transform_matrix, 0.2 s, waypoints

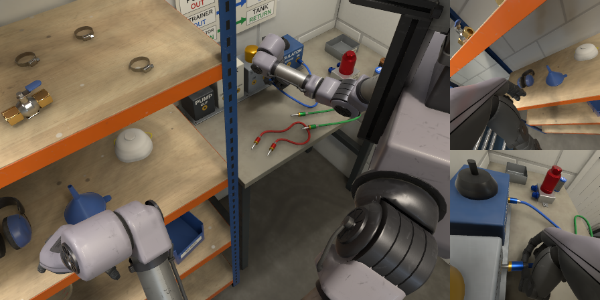R 488 -536 41, 42 4 -91, -75 -55 -37, 0, tips 13 34 108, 21 52 110, 5 45 62, -12 43 55, -28 40 50. L 486 387 346, 0 0 -100, -100 0 0, 96, tips 15 12 123, 26 -105 124, 5 -106 125, -16 -106 122, -40 -102 103. Base. Camera 117 501 996, 31 -55 -78, -89 -46 -4
right matrix: 0.508 -0.753 0.419 0.488 -0.838 -0.545 0.035 -0.536 0.202 -0.369 -0.907 0.041; gripper: 0.000; thumb: 0.013 0.034 0.108; index: 0.021 0.052 0.110; middle: 0.005 0.045 0.062; ring: -0.012 0.043 0.055; little: -0.028 0.040 0.050
left matrix: 0.000 -1.000 -0.001 0.486 -1.000 0.000 0.002 0.387 -0.002 0.001 -1.000 0.346; gripper: 0.096; thumb: 0.015 0.012 0.123; index: 0.026 -0.105 0.124; middle: 0.005 -0.106 0.125; ring: -0.016 -0.106 0.122; little: -0.040 -0.102 0.103
base: 0.000 0.000 0.000

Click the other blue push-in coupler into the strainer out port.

right matrix: 0.529 -0.737 0.421 0.503 -0.823 -0.567 0.042 -0.543 0.207 -0.368 -0.906 0.046; thumb: 0.017 0.048 0.102; index: 0.020 0.038 0.101; middle: 0.005 0.045 0.063; ring: -0.012 0.042 0.056; little: -0.027 0.038 0.052
left matrix: 0.000 -1.000 0.000 0.487 -1.000 0.000 0.001 0.386 -0.001 0.000 -1.000 0.347
